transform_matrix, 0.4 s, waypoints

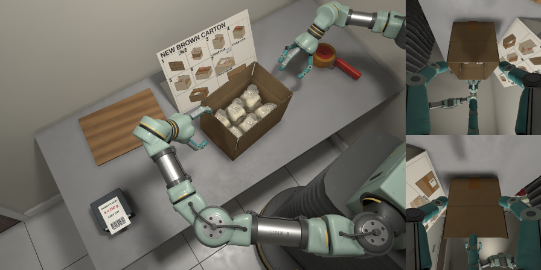R 576 -206 187, 1 67 -74, -86 38 34, 103, tips 0 -60 147, 52 30 147, -52 29 146. L 581 272 320, -1 -67 -74, 87 36 -33, 103, tips 0 60 147, 51 -30 146, -51 -30 147. Base. Camera 245 558 1252, 30 -27 -92, -68 -74 0
right matrix: -0.510 -0.860 0.006 0.576 -0.634 0.381 0.673 -0.206 -0.581 0.339 -0.740 0.187; gripper: 0.103; thumb: 0.000 -0.060 0.147; index: 0.052 0.030 0.147; middle: -0.052 0.029 0.146
left matrix: -0.492 0.871 -0.009 0.581 0.651 0.361 -0.668 0.272 -0.578 -0.334 -0.744 0.320; gripper: 0.103; thumb: 0.000 0.060 0.147; index: 0.051 -0.030 0.146; middle: -0.051 -0.030 0.147
base: 0.000 0.000 0.000

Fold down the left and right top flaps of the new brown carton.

right matrix: -0.509 -0.861 0.008 0.575 -0.636 0.382 0.671 -0.201 -0.580 0.337 -0.742 0.188; gripper: 0.104; middle: -0.052 0.030 0.146
left matrix: -0.491 0.871 -0.010 0.580 0.649 0.359 -0.671 0.277 -0.581 -0.336 -0.742 0.319; index: 0.052 -0.030 0.146
base: 0.000 -0.002 0.005
